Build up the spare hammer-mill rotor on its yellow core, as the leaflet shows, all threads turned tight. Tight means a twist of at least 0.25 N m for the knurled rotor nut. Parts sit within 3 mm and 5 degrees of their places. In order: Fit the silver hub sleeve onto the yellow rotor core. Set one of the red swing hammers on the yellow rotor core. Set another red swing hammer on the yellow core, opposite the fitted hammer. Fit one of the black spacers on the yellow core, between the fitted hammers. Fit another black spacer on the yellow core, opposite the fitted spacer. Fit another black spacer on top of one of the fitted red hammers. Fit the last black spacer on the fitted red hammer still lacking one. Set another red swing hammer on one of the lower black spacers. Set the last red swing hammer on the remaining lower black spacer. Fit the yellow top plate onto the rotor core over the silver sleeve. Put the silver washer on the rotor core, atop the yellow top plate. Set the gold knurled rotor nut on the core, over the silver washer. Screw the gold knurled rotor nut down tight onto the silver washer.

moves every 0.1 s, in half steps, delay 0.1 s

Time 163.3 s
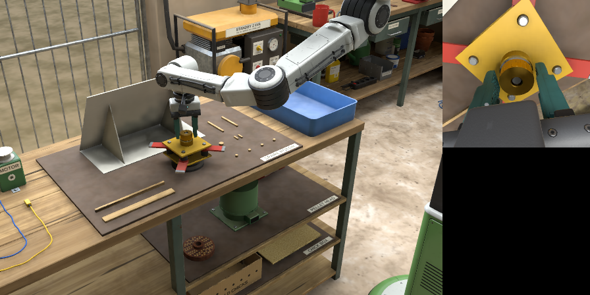C529 R470693610500600500596500528047e531626555

R500498500500392500500
R500500502500392500500
R500500500500392500500e506520508
R500500500500392500500
R500498498500390500500
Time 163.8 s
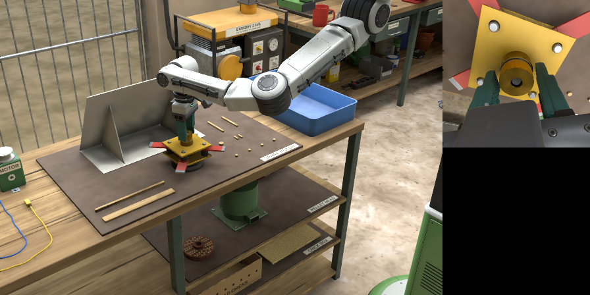C529 R470693610500600500520500598047e533632557

R502498500500390500500e508522510
R502498502500392500500
R500500502500392500500
R500500500500392500500e508524512
R500500500500392500500
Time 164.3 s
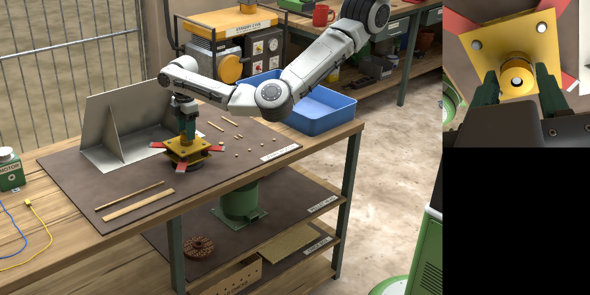C529 R470693610500600500430500571047e536639560

R500500500500392500500
R500500500500390500500e510522516
R500500500500390500500
R500498500500396500500
R502500500500420500500
